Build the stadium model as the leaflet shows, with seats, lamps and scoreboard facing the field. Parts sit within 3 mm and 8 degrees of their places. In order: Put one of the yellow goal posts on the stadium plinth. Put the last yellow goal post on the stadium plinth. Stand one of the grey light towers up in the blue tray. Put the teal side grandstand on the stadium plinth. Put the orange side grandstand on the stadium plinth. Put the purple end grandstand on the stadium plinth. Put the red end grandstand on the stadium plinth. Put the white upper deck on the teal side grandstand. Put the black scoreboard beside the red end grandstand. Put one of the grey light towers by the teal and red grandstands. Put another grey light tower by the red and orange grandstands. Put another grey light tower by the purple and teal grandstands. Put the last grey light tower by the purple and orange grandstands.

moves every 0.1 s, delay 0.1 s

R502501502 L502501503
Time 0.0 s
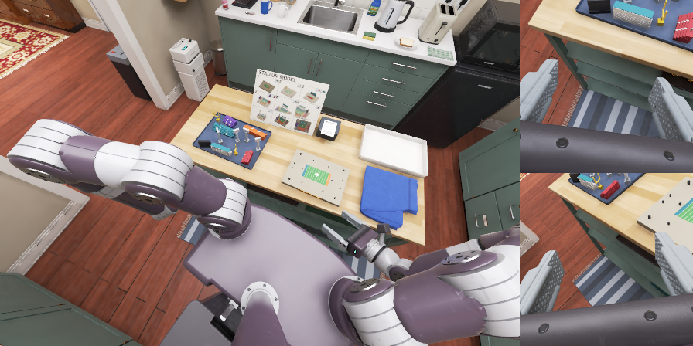C561 R567665295444540573583520552094e628581268 L429670339495565576597522488094e422566302 E534563

R503504500 B500501497
B499504490
B498508481
B497512471
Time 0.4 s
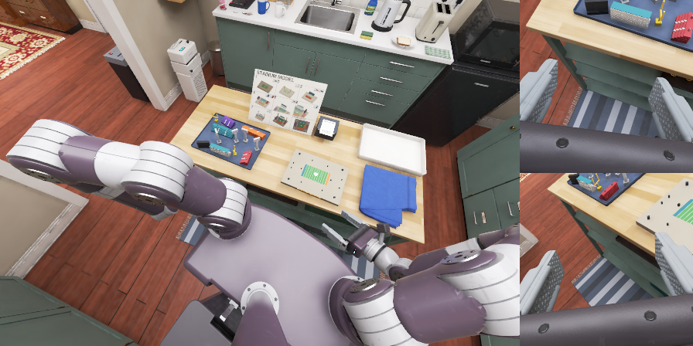C561 R567665295444540573583520552094e627581269 L429669340495564576597521488094e421565302 E534563

B497516461
B496520452
B495523444
B495525437
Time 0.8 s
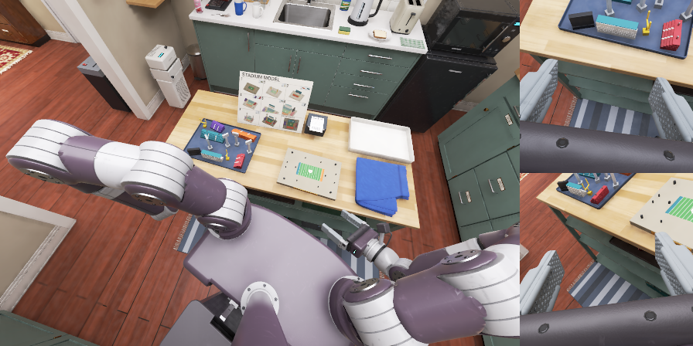C561 R567665295444540573583520552094e628581270 L429669340495564576597521488094e422566300 E534563

B495528430
B494531425
B494532421
B494533418
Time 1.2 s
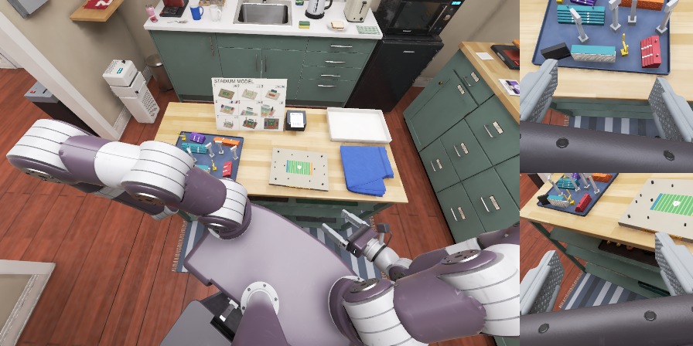C561 R567666295444540573583520552094e628581271 L429669340495564576597521488094e422566299 E534563

B497535414
B496535416
L488506503 B494534418
L493504500 B493533421
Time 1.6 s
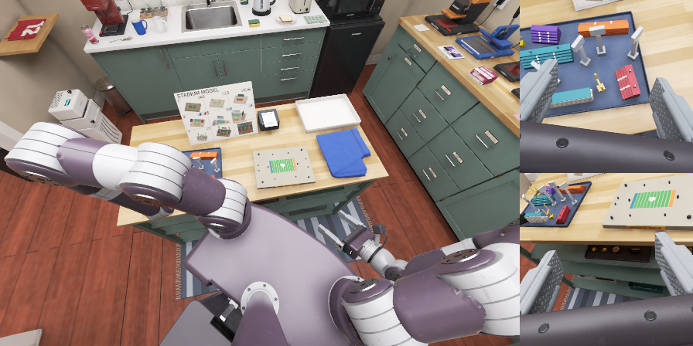C562 R561666294444540573583520552094e621583270 L423670339495564577597521488094e413567296 E534563

B493531424
L505500501 B494528429
L504501503 B495525434
B496523441
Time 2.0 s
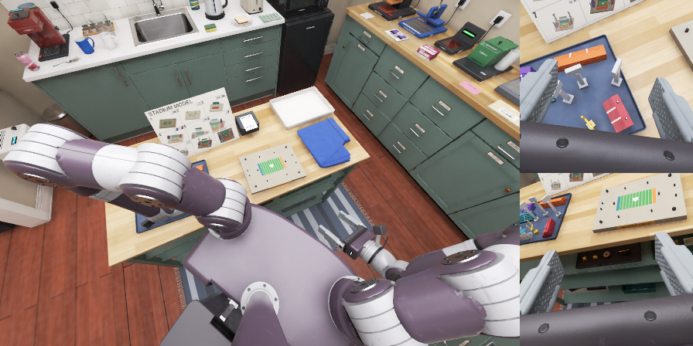C562 R562666294445540573583520552094e623583270 L424670339495564577597521488094e415567297 E534563

B496521449
R497501503 B496518457
B496514466
B498509476
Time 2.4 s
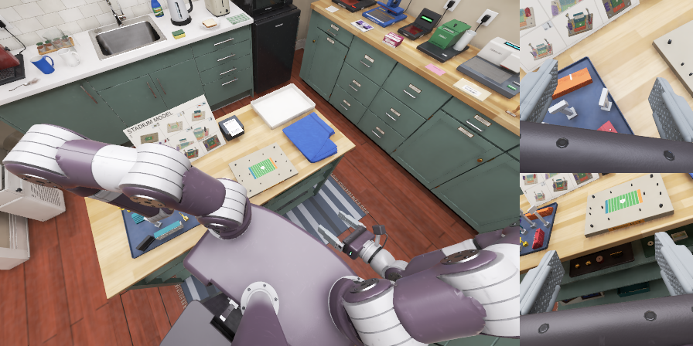C562 R562666293445540573583519552094e622583268 L424670339495564577597521488094e415567298 E534563

B499505486
hold
hold
hold
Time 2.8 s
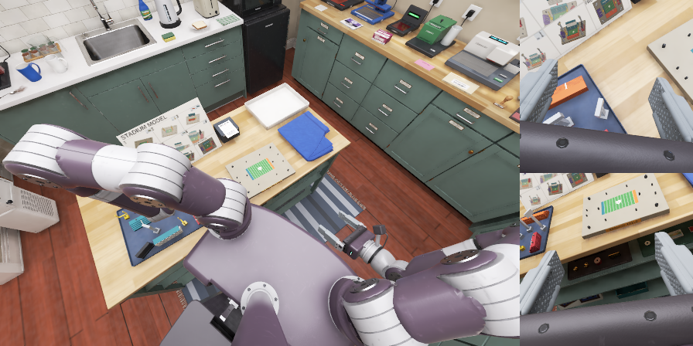C562 R562666293444540573583520552094e621583267 L424670339495564577597521488094e414567299 E534563

hold
hold
hold
hold
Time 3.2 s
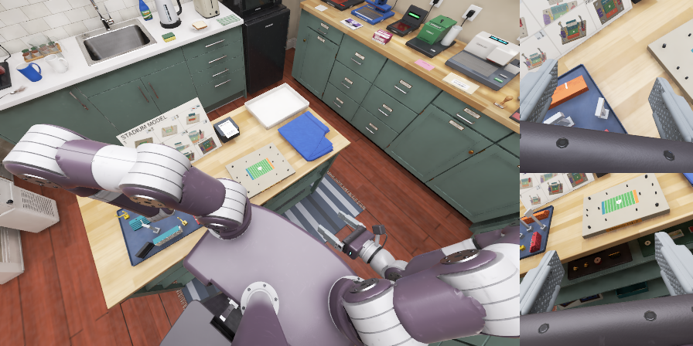C562 R561666294445540573583520552094e621583267 L424670339495564577597521488094e414567299 E534563

R500501503
hold
L499502502
L500502503
R499504503e508502479 L500505503e502498483
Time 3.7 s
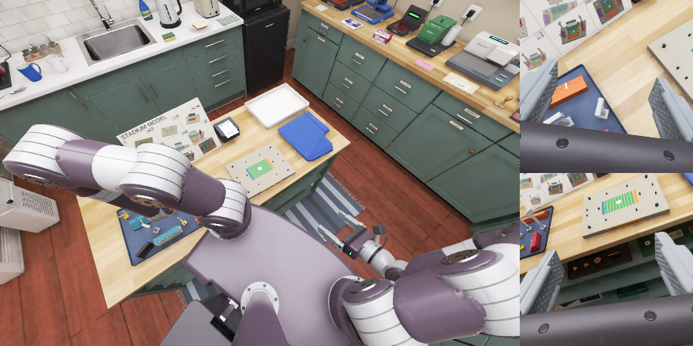C562 R561666294444540573583520552094e621583267 L423670339495564577597521488094e414567299 E534563

R499511503e508509479 L500512503e502505483
R499519503e508517479 L500520503e501513483
R499526503e508524479 L500526503e499519483
R499529504e509527479 L499529502e499522482
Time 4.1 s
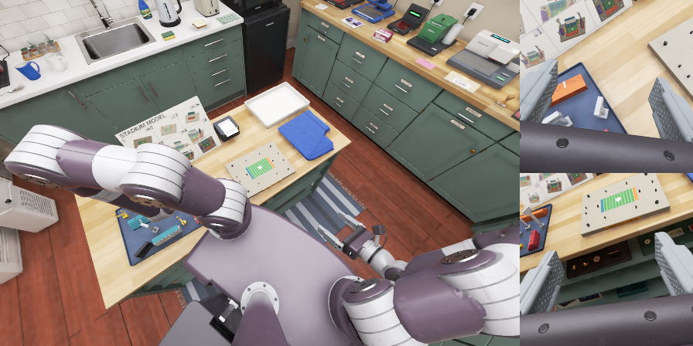C562 R561666293444540573583520552094e621583267 L424670339495564577597521488094e414567299 E534563

R500527503e508525479 L499527502e501520482
R500524503e508521479 L500525502e502518483
R500524503e508521479 L500525502e501518483
R499524503e507522480 L500524502e501517483
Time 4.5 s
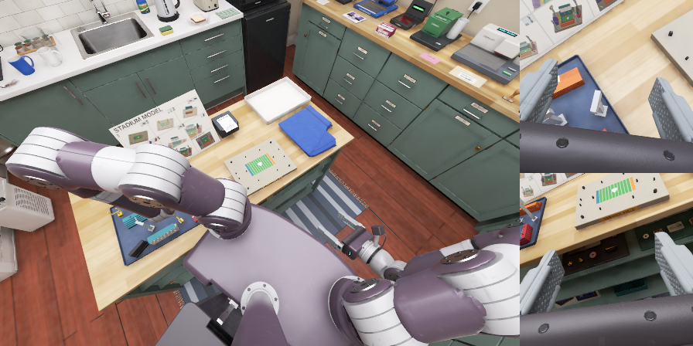C562 R561667293444540573583520552094e622584267 L424671339495564577597521488094e414569299 E534563

R499523503e507521479 L499523503e502516484
R499519503e506516479 L499520503e504512484
R499512503e505509479 L500514502e506506483
L500506502
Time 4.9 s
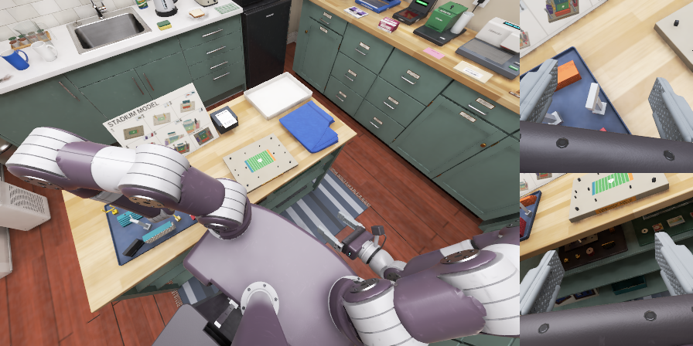C562 R561667293445540573583520552094e621584267 L424671339495564577597521488094e414568299 E534563

hold
hold
hold
hold
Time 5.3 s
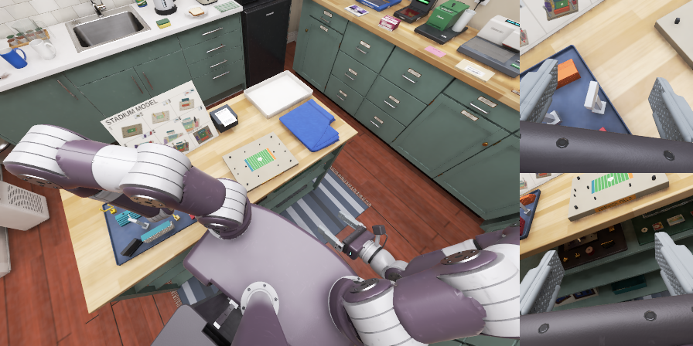C562 R561666293444540573583520552094e621583267 L424670339495564577597521488094e415567299 E534563

E507499
E530498
E562495
E592493
R500502503 E607491
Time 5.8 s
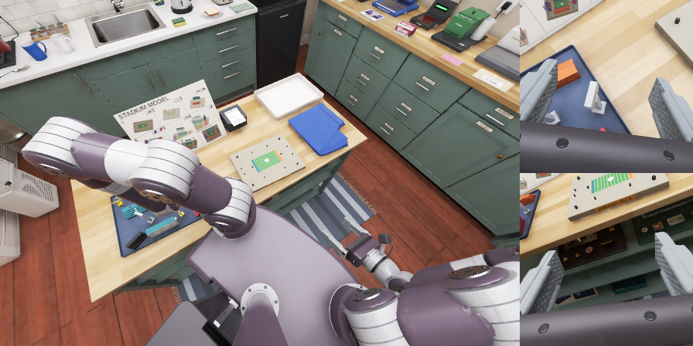C561 R567666287452540578588520544094e624583254 L434670346503564577595521479094e421567307 E540562

E601492
E573494
hold
hold
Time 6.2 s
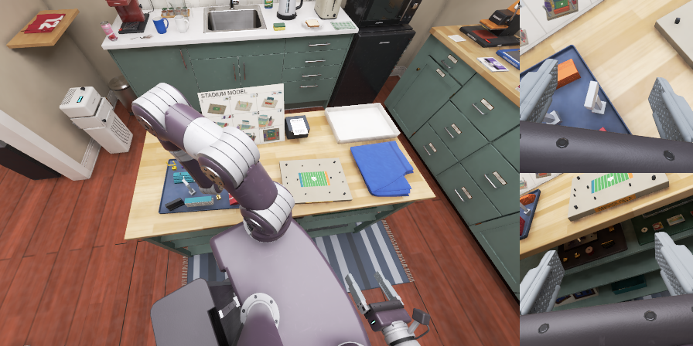C559 R582667255488540591598520505094e621584202 L485670362534564569579521442094e457568332 E564560

hold
hold
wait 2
L501501502
L501495502
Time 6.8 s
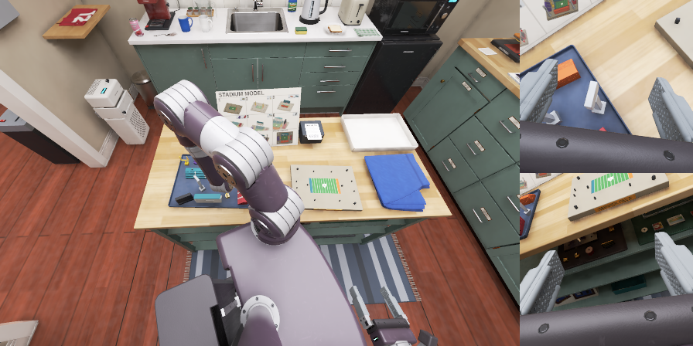C559 R583667250493540591598520499094e619584195 L493671363538564567575521437094e463568334 E567560

L501488502
L501484502
L501484502
L501491503
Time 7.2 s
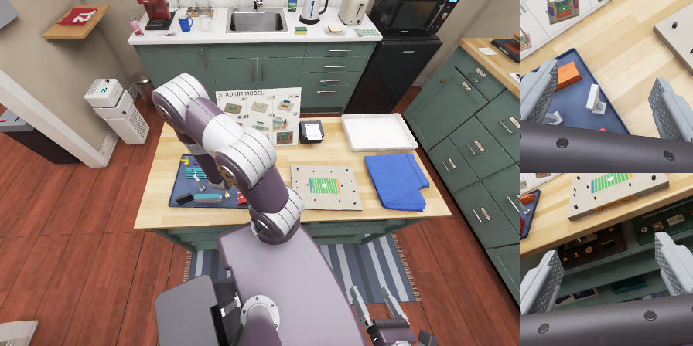C559 R583667250493540591598520499094e619584195 L493666362537564567575521438094e466562332 E567560

hold
L501502503
hold
hold
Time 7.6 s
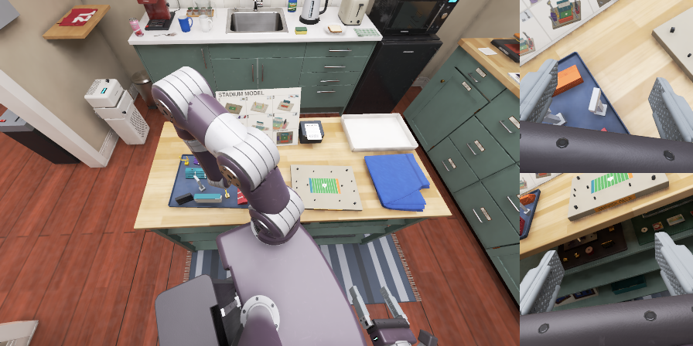C559 R583667250493540591598520499094e619584195 L492663363538564567575521437094e467559331 E567560

hold
L502503503
L502504504
hold
hold
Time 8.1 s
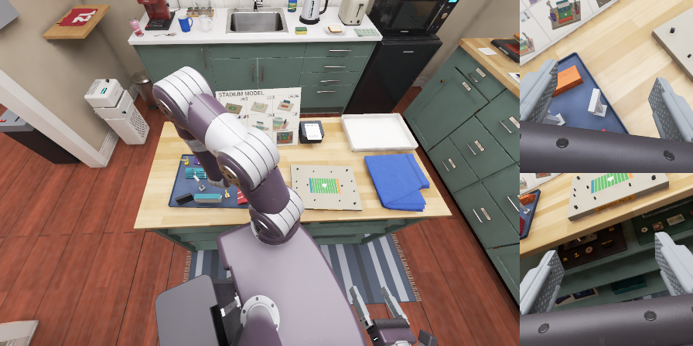C559 R583667250493540591598520499094e619584195 L493663363538564567575521437094e467560331 E567560

hold
hold
L500503503500501502500
L496505504501503505500
L492508505502506509500
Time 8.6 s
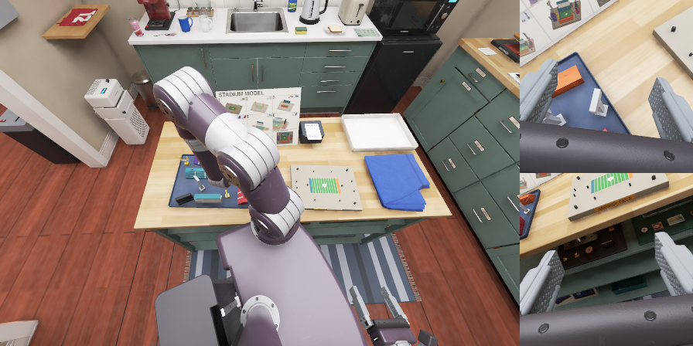C559 R583667250493540591598520499094e619584195 L492663363537564567574523437094e467560332 E567560

L487511507503509513500
L483513509503513518500
L478515510504516522500
L473515512504519526500
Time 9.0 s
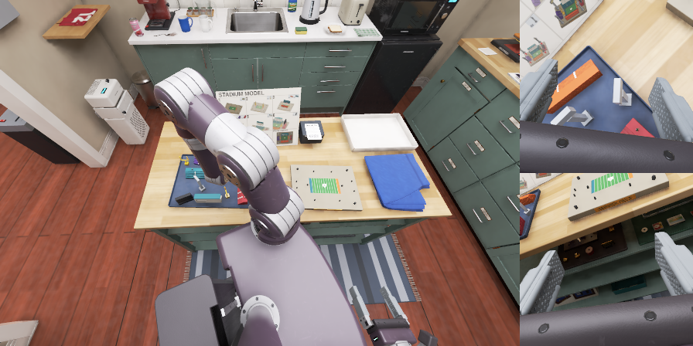C559 R583667250493540591598520499094e619584195 L486667366533569564556540428094e467560332 E567560

L468516514504522530500
L464516517504525533500
L459515518504528535500e495498496
L455512520502531538500e495497496
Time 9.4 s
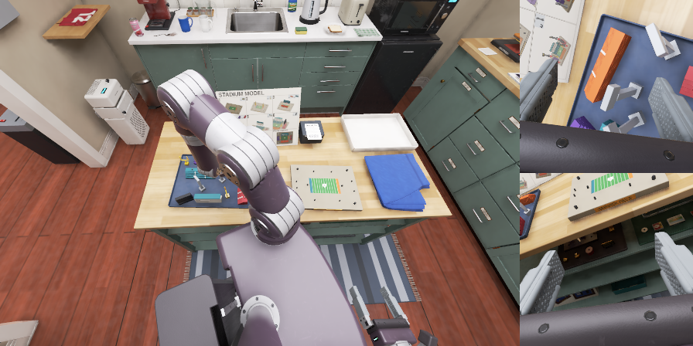C559 R583667250493540591598520499094e619584195 L472673371522577560507560420094e467562334 E567560

L452510522501533540500e496498497
L450507524499534541500e498498498
L448503525497536541500e498498499
L448499526494537542500e499498499
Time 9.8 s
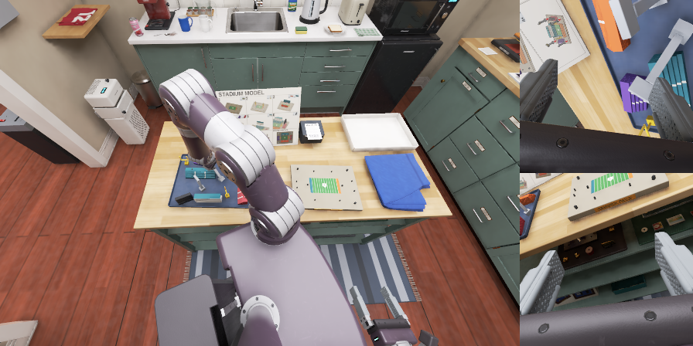C559 R583666250493540591598520499094e619583195 L451676380503584554437544436094e467564337 E567560

L449496526491538542500
L451494524488537540500
L455492522485537538500
L459492519482536536500
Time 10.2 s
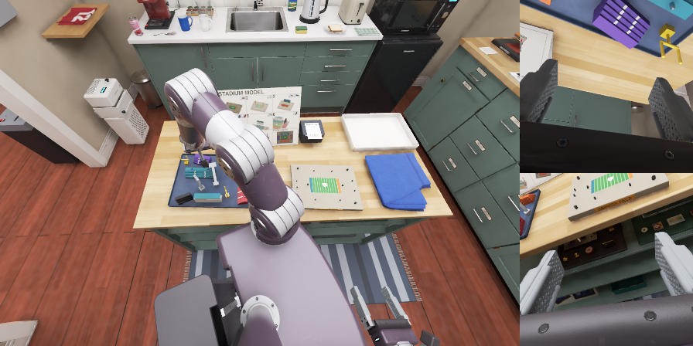C559 R583666249493540591598520499094e619582195 L430673389481586546403489481094e468565340 E567560

L464492516478535534500
L469493513475534530500e499498506
L473494510473532527500e501500506
L478494508472531523500e502502504
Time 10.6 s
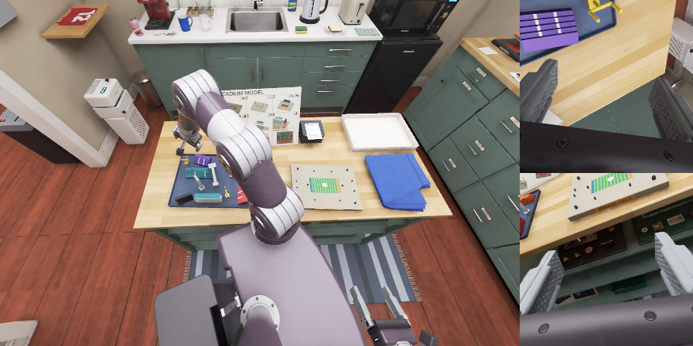C559 R583666249493540591598520499094e619583194 L416670395461586533423450540094e469569345 E567560

L483494505471528520500
L487494504472526517500
L489495503473523514500
L492495503474521511500
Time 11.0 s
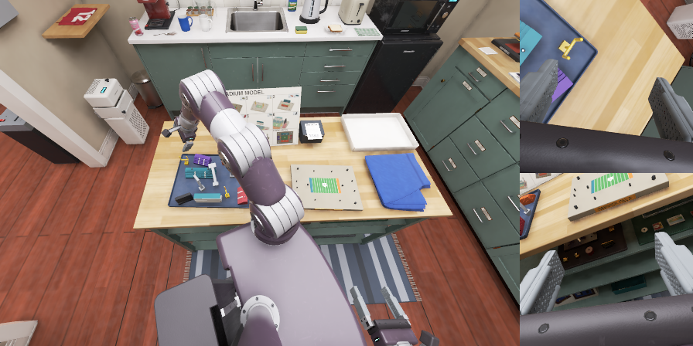C559 R583666249493540591598520499094e619583194 L409667396448584517462460583094e470572350 E567560

L494495502477518509500
L496496502480515507500
L497496502483512505500
L499497502486509504500
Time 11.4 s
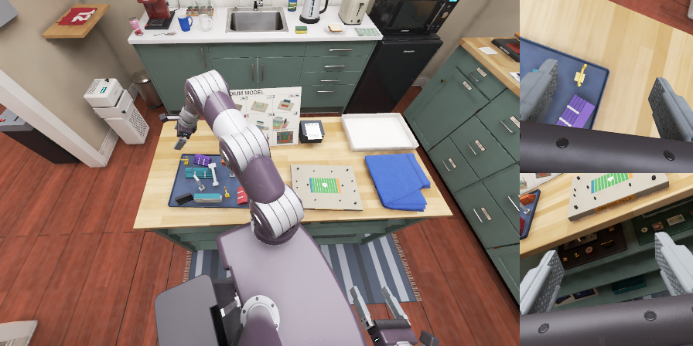C559 R583666249493540591598520499094e619583194 L407664396441581504489487599094e472575354 E567560

L499498502490507503500
L499500502494504501500
L499501502497502501500
hold
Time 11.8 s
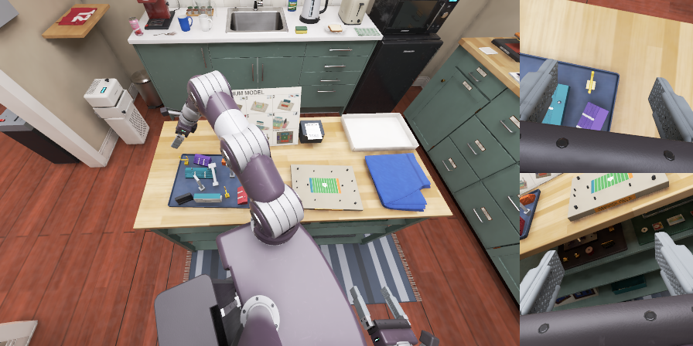C559 R583666249493540591598520499094e619583194 L407663395439579499498500600094e473576355 E567560

L500501502500500500500
hold
L500502502500500500489
L500509502
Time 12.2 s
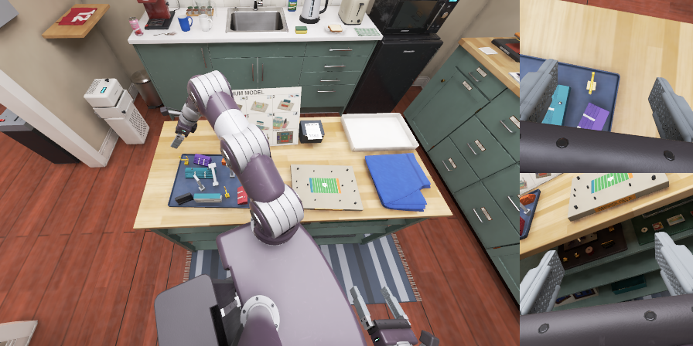C559 R583666249493540591598520499094e619583194 L407663395439579499498500600094e473576355 E567560

L499519503500500500475
L499529503
L499536503500500500489
L499536502
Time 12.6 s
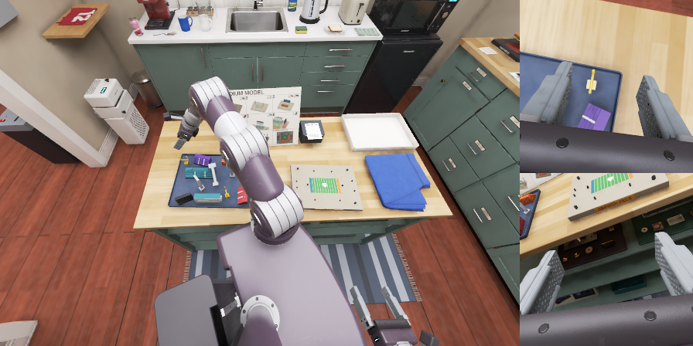C559 R583666249493540591598520499094e619583194 L406671396439579499498500600056e472581357 E567560

L499532502
L500522503
hold
L500503503
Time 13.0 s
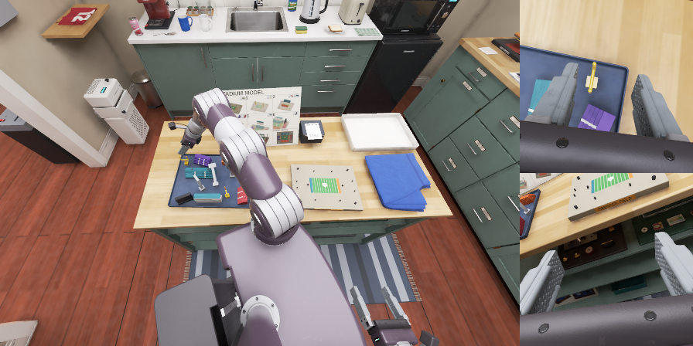C559 R583666249493540591598520499094e619583194 L406682396439579499498500600056e470590359 E567560

hold
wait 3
L498501503
hold
hold
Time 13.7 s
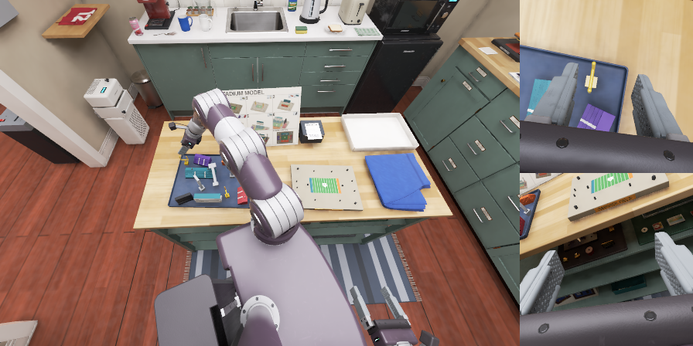C559 R583666249493540591598520499094e619583194 L406682396439579499498500600056e470590359 E567560

L498503501500499500482
L491508495500500500500
L485516490
L488528492
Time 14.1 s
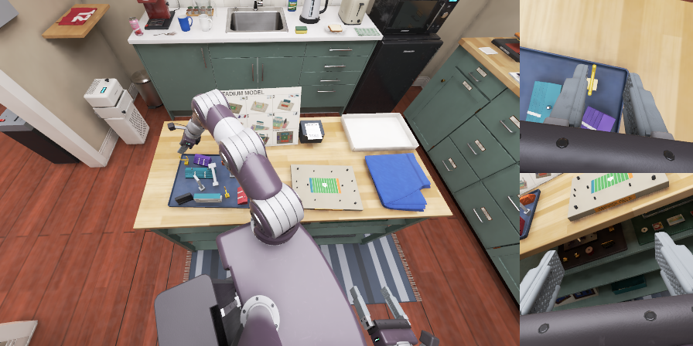C559 R583666249493540591598520499094e619583194 L404683395439579499498500600038e469591358 E567560

L495538498
L499544503
L500544504
L500536504
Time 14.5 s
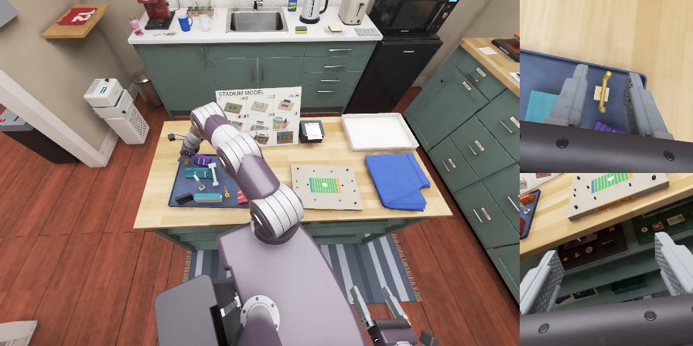C559 R583666249493540591598520499094e619583194 L402697392439579499498500600038e466603358 E567560

L499526504
L499514504
hold
hold
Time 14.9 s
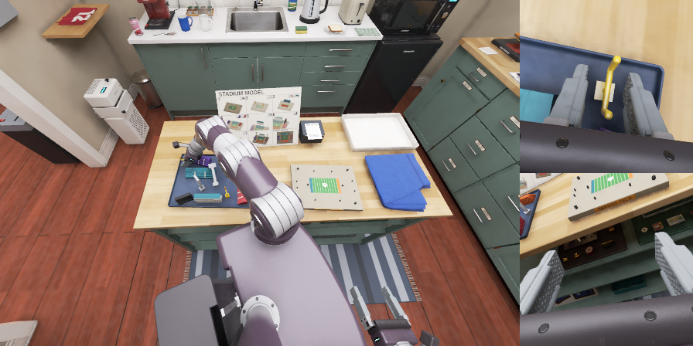C559 R583666249493540591598520499094e619583194 L402708392439579499498500600038e466614358 E567560

hold
L499503503
L499503503500500501462
hold
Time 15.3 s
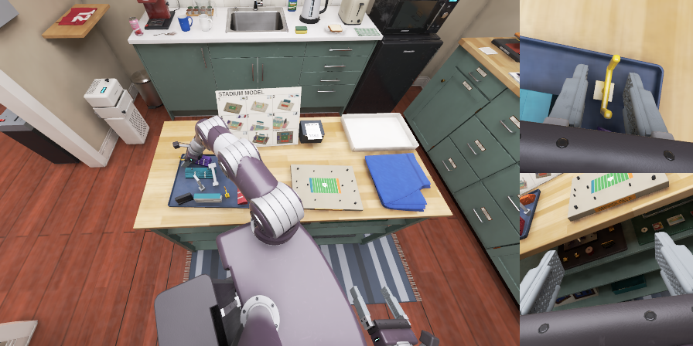C559 R583666249493540591598520499094e619583194 L401708392439579499498500600038e466614358 E567560

hold
hold
L499494503
L499481502
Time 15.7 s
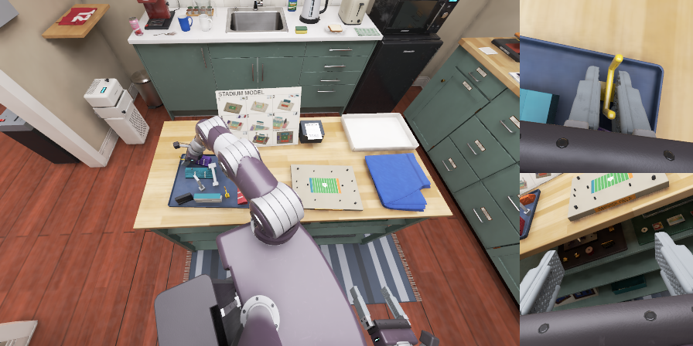C559 R583666249493540591598520499094e619583194 L402708392438579499498500600017e466614358 E567560

L499466502
L500456502
L500449502499500499500
L501446502
